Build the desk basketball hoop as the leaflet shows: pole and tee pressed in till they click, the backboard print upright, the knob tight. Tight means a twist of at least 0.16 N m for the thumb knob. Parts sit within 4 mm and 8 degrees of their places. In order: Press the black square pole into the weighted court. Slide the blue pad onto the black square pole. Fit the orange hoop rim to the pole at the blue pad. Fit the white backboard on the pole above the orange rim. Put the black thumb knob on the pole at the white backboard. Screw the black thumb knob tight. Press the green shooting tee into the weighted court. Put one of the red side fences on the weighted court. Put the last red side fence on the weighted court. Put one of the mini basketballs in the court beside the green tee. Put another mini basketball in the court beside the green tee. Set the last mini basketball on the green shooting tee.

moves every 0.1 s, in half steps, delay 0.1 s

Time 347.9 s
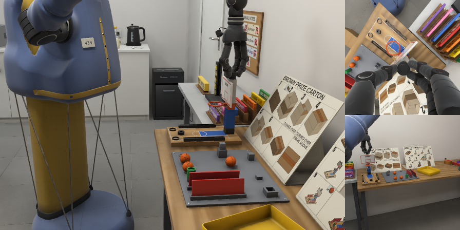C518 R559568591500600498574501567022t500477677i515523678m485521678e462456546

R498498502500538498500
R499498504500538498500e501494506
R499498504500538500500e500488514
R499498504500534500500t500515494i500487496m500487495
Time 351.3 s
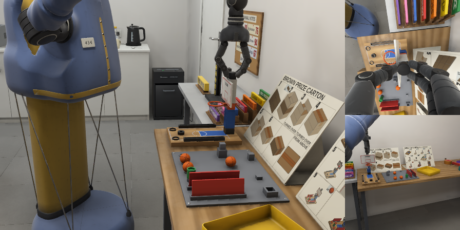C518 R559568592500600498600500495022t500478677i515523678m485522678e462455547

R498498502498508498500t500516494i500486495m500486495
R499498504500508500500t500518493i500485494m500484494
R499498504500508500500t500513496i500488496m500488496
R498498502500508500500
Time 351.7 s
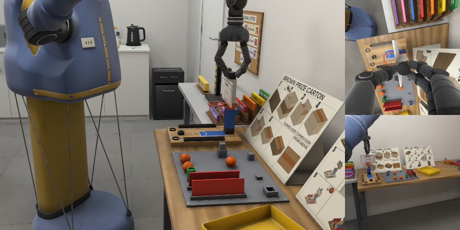C518 R559568592500600498599500489022t500478677i515523678m485522678e462456546

R498498502500506500500
R499498504500508500500t500514495m500487495
R499498504500508500500t500516494i500486496m500486495
R498498502500508500500t500518493i500485495m500484494
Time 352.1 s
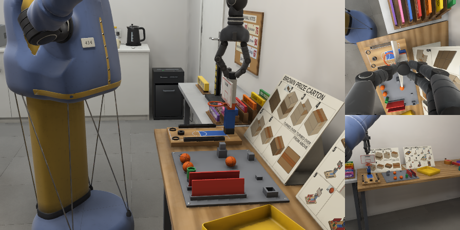C518 R559568592500600498599500483022t500478677i515523678m485522678e463456546

R498498502500508500500t500516494i500486495m500485495
R498498502500508500500t500517493i500485495m500484494
R498498502500498500500t500518493m500483494
hold
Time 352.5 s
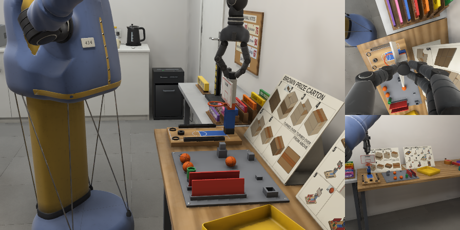C518 R559568592500600499598500478022t500478677i515522678m485522678e463457545

hold
hold
hold
R501498504500504500500
R501498504500506500500
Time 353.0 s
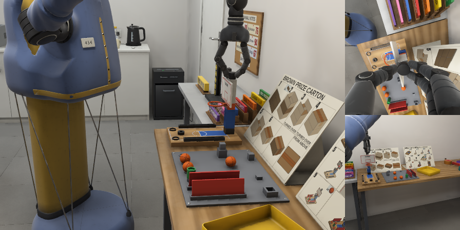C518 R559568592500600499598500480022t500478677i515522678m485522678e463457545

hold
hold
R499498504498502500500
R498498502498504500500
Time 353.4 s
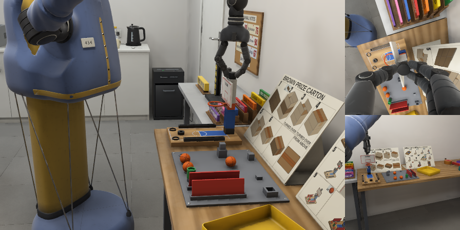C518 R559568592499600499598500479022t500478677i515522678m485522678e463457545

hold
hold
hold
R499496504500496500500
R499494504500492500500
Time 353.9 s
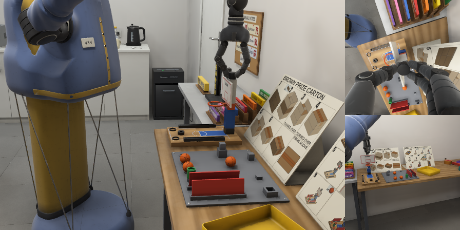C518 R559568592499600498597500478022t500478677i515522678m485522678e463457546

R498490502500490500500
R498490502500490500500
R499490504
R501494504
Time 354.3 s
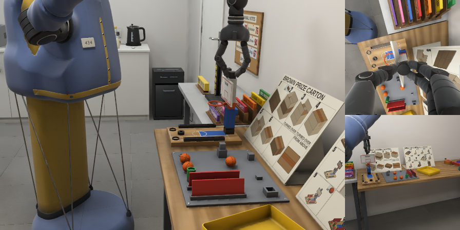C518 R559567592499600498599500485022t500478677i515522678m485521678e463456546

R500498502
R498502502
R498502502
R499502504
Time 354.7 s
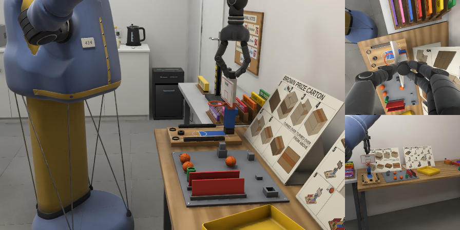C518 R559568592499600498599500485022t500478677i515522678m485521678e463457546

R499502504t500513495i500489496m500488495
R500504502
R500504502t500515494i500487495m500487495
Rt500517494i500486495m500485495
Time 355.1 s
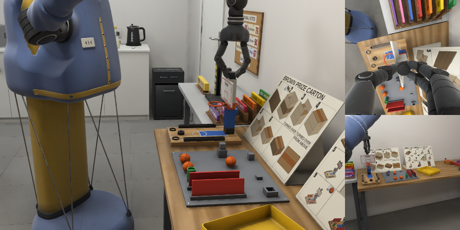C518 R559568592500600498599500485022t500478677i515523678m485522678e463457546

Rt500519493i500485495m500484495
hold
Rm500484494
R499502504500502500500
R499502504500504500500
hold
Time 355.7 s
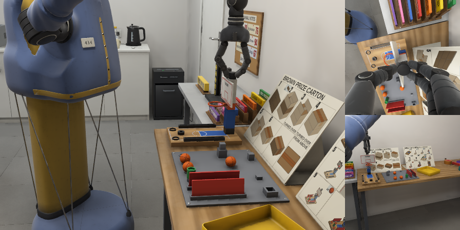C518 R559568592500600498599500484022t500478676i515522678m485521678e463457546

hold
R498502502500502500500
R498502502500504500500
hold
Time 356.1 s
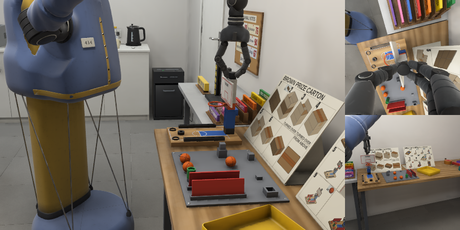C518 R559568592500600499599500483022t500478676i515522678m485521678e463457545

hold
R498498502500500500500
hold
hold
hold
R498498502500500500500
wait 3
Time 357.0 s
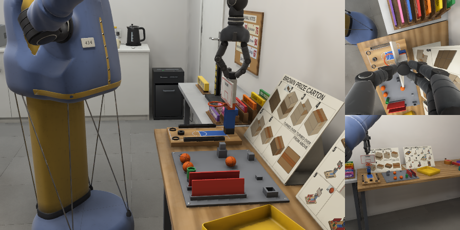C518 R559568592500600499599500483023t500477677i515523678m485522678e463457545

Rt500517493
Rt500508497i500493498m500493498
Rt500499500i500501500m500500501
Rt500498500i500502500m500502500
Rt500498500i500503500m500503500
Rt500497500i500503500m500503500
Rt500494500i500506500m500506500
Ri500506500
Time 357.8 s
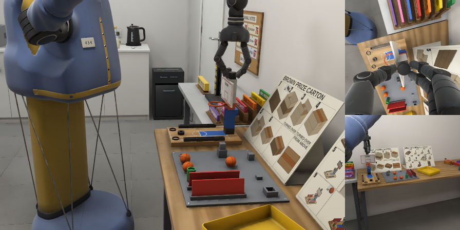C518 R559568592499600499599500483030t500474677i515527678m485525678e463458545

Ri500502500
Rm500501500
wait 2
R499496504t500498500i500502500m500502500
R499492504498502500500
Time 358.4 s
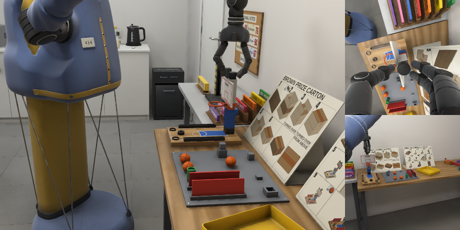C518 R559568592499600499599500483038t500469677i515530678m485529678e463458545

R496474499498498500500t500498500
R492458489500488500500
R481460464500466500500
R471476439500448500500e458474476
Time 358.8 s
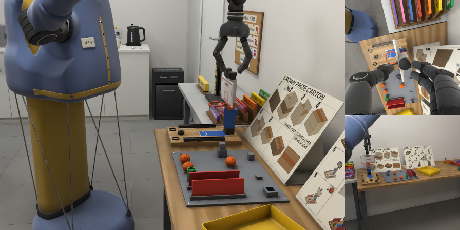C518 R558562589500600498599500490042t500467677i515532678m485531678e461455545

R468500432500442500500e459482469
R471514437500442500500e466492471
R474524443500446500500e472500472
R474528445500446500500
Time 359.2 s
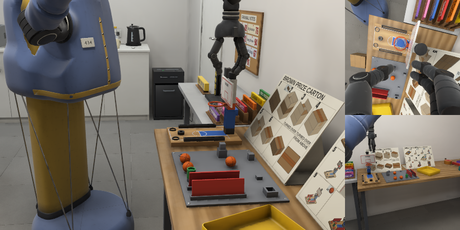C518 R551564575500600499594500533042t500467677i515532678m485531678e451450539

R474528445500448500500
R474532447498448500500
R476534447498448500500
R477534449500450500500e483518466
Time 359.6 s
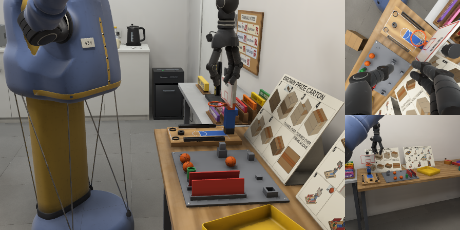C518 R546571562501600499574500567042t500467677i515532678m485531678e445450532

R475534449500450500500e482530456
R474534447498450500500e483542452
R476534447498450500500e481546452
R477534449500450500500e480536460
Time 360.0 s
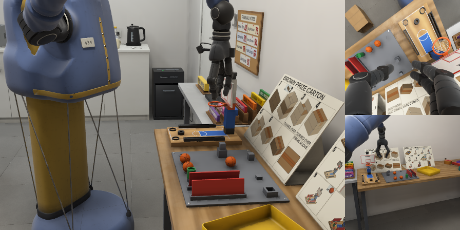C518 R541579550501600499543500590042t500467677i515532678m485531678e440456523

R477532451500450500500e480538458
R475532449498450500500e480538458
R474534447498450500500e481538462
R477534449500450500500e478544461
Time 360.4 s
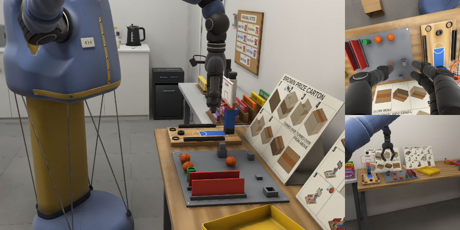C518 R536587538501600500506500600042t500467677i515532678m485531678e435463514

R477534449500448500500e479540465
R474534447498448500500e479538467
R474534447498450500500e477542465
R477534449500450500500e478536471
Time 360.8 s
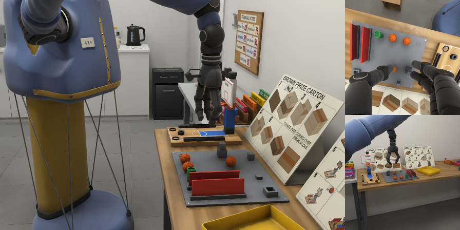C518 R531595526501600500467500595042t500467677i515532678m485531678e429471506

R476534447500448500500e477542469
R475534449498448500500e477542469
R477534449498450500500
R476532447498450500500e481532478
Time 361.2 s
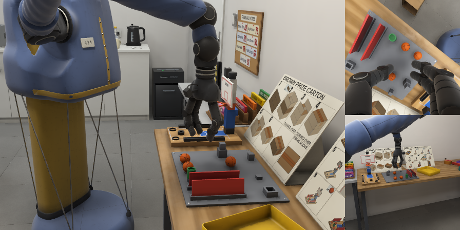C518 R525603514500600501434500575042t500467677i515532678m485531678e424479500

R477532449500450498500e476542473
R475534449500450500500e479538477
R475534449500448500500e481542476
R477534451498452500500e481542478
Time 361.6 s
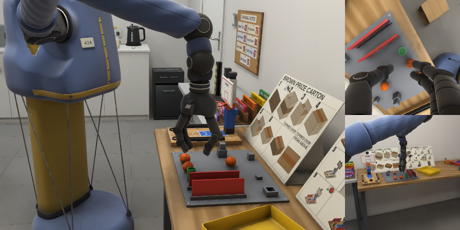C518 R520611502500600501410499545042t500467677i515532678m485531678e419485495

R483534464498464498500
R489530481500480500500
R495516493500492500500
hold
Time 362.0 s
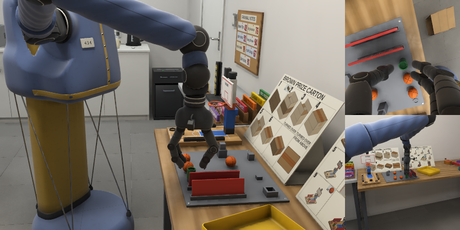C518 R517619495500600501403499523042t500467677i515532678m485531678e416491492

hold
R498496502498500500500
R500500502
R501512504498500500500
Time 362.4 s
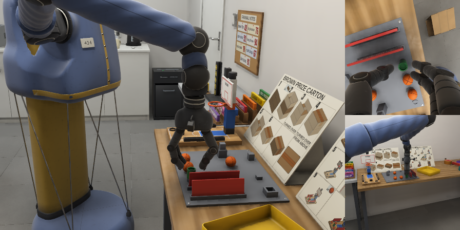C518 R517619495500600501403500522042t500467677i515532678m485531678e416492492

R501524504e509532495
R500528502498498500500e507542491
R500524502e503536492
R498512502e503522495
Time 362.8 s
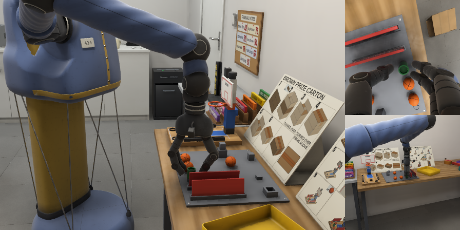C518 R518624495500600500402500522042t500467677i515532678m485531678e417496491

R499502504e502512498
Re504508499
hold
Rt500505500i500496500m500495500
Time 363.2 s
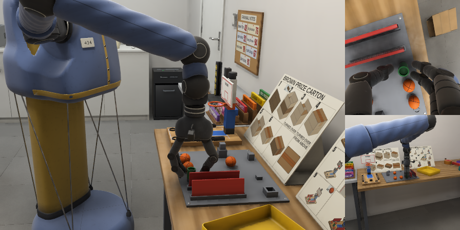C518 R517626495500600500402500521042t500467677i515532678m485531678e417499490

Rt500512500i500488500m500488500
Rt500512500i500488500m500488500
Rt500511500i500488500m500489500
Rt500506498i500496498m500495498
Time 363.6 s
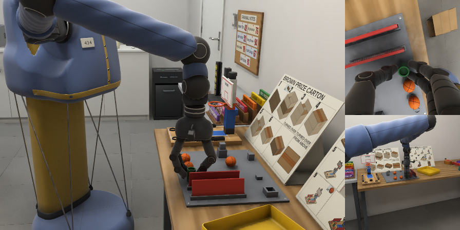C518 R517626495500600500402500521020t500478677i515521678m485521678e417499490

Rt500513495i500491497m500490496
R498492502t500519491i500487494m500485494
R499474504498500502500
R496454513501498504500t500519492i500486495m500483494
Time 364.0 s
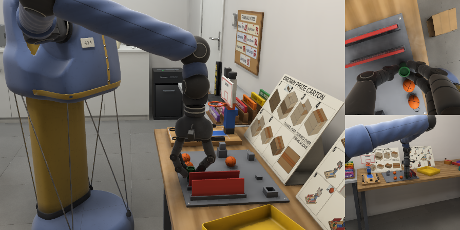C518 R517625495499600500402500521015t500481676i515519677m485519678e416498490

R487440538500494502500i500485495
R476434562500492502500t500519492
R472434577500492502500
R474440587500490502500
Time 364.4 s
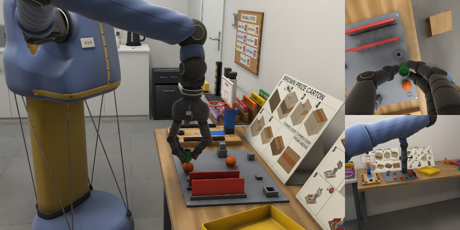C518 R514612504498600499401498517015t500482676i515518677m485519678e414492491

R483456595500488500500e501472510
R490472602502490502500e518480514
R497486605502490502500e531490516
R503496609502490502500t500518493i500486495m500484494e539496517
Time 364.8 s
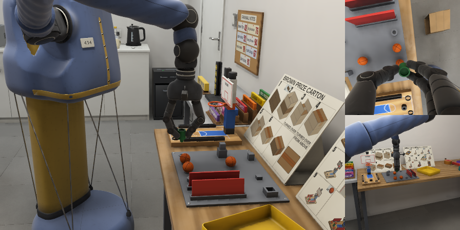C518 R510604524498600499400498509015t500482676i515518677m485519678e413485493

R503498611502490502500t500516494i500488496m500486495e545498520
R505496608502490500500t500517493i500487495m500485494e547498522
R503498609502490500500t500516494i500488496m500486495e548498524
R503498611502490500500
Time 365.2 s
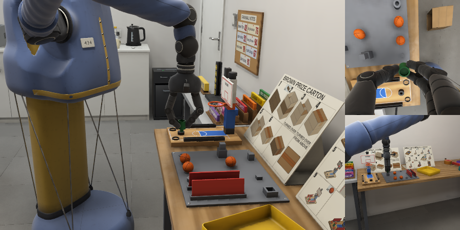C518 R511604547498600499400498502015t500481676i515519678m485519678e422483497

R503498609502488500500t500517493i500487495m500485494
R503500605502488500500
R501510593500492502500
R500522585500492502500e555510529
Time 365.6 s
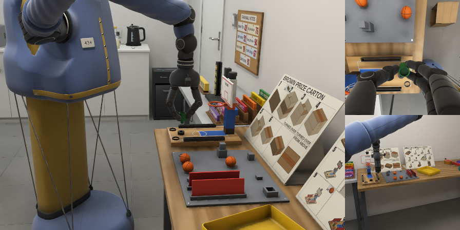C518 R512605570498600499400498493015t500481676i515518678m485519678e434482504

R498534573502492500500e548518526
R496540559502492500500
R495540539
R497534521
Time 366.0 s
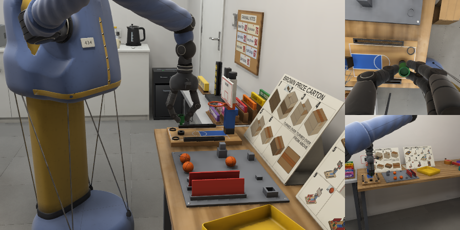C518 R512613585498600499401498488015t500481676i515518678m485519678e446485511

R497520508
hold
R501498504
hold
hold
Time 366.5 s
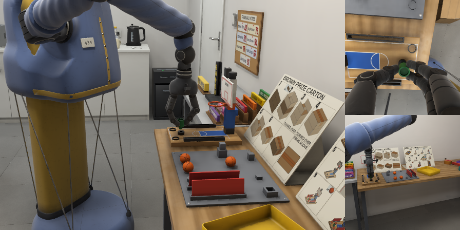C518 R511617586498600500401498488015t500481676i515518677m485519678e449489511

hold
R500498502
R502504502502498500500
R502508502
R502508502
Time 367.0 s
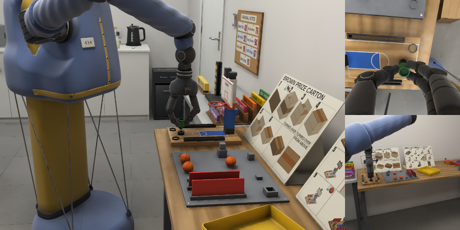C518 R512618586498600500401498487015t500481676i515518677m485519678e449490511

R500508502
R498508502
R498508502
R498508502
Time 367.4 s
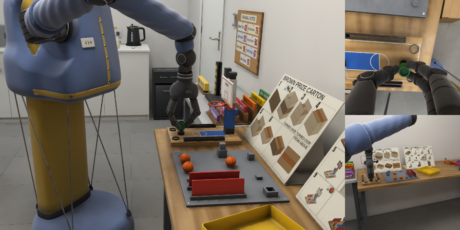C518 R512620586498600501401498487015t500482676i515518677m485519678e449491511

R498512502
R500510502
R500506502
hold
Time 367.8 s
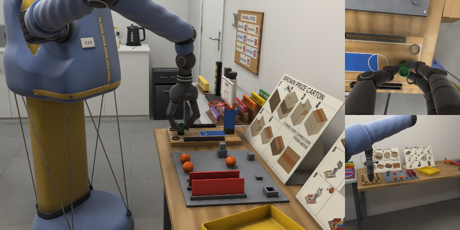C518 R512623586498600501401498487015t500482676i515518677m485519678e450493510

hold
R500500502t500510496i500492498m500491497
R500498502t500502500i500499500m500498500
R500494502t500499500i500501500m500501500
R500488502t500498500i500502500m500502500
R500470500t500497499i500503499m500503499
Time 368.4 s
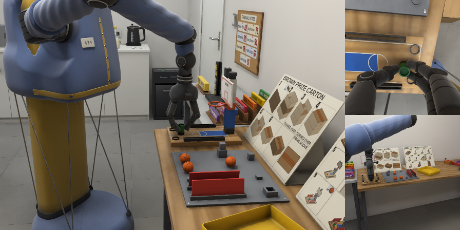C518 R512622586498600501401498487018t500480677i515520678m485520678e450493510

R501448494500504498500t500493499i500506499m500505499e477468493
R505444463502518498500t500491500i500509500m500508499e456472478
R510452428502534498500i500506501m500507500e436486459
R513470407504542497500t500496501m500504501e431504453
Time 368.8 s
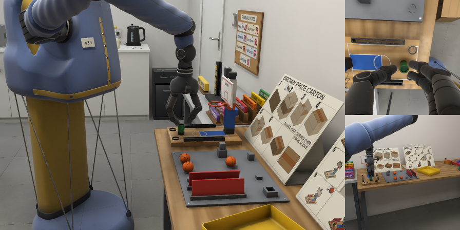C518 R513614582499600501400499493031t500473676i515526677m485526678e444488508

R515484403504544497500m500501500e435512457
R515492407501542496500
R514496413501540496500m500499500
R512496413501540496500
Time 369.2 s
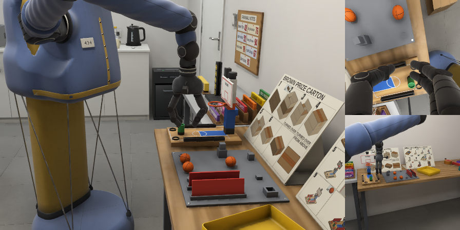C518 R516610561502600504403501525038t500469677i515529678m485530678e430489499

R512498413501540496500
R512500413501538496500e458518476
R512500413501538496500e463516479
R512498415501540496500e465518481
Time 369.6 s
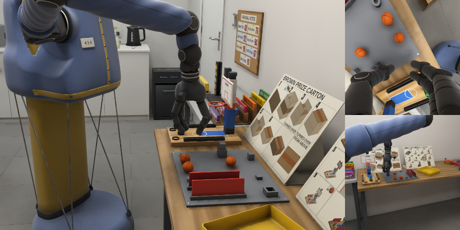C518 R519610542506600505415503552038t500469677i515529678m485529678e420493493

R512500415501540496500e467520482
R512500415501538496500
R512498413501538496500
R512498413501538496500
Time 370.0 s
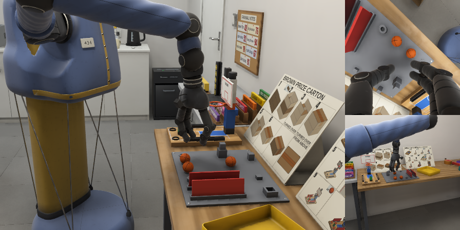C518 R522610522510599505434503575038t500469677i515529678m485529678e413497489

R512498415501538496500
R512500415501540496500e487516492
R512500415501540496500
R512498415499538496500
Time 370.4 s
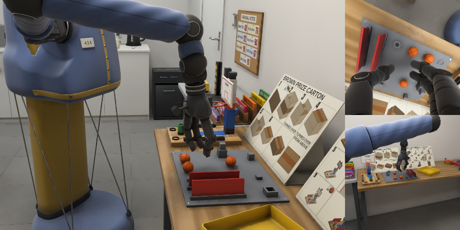C518 R525611503514599504459502591038t500469677i515529678m485529678e408500487

R511500420499536496500
R510508440499528496500
R507516465500516498500
R504512487500508498500
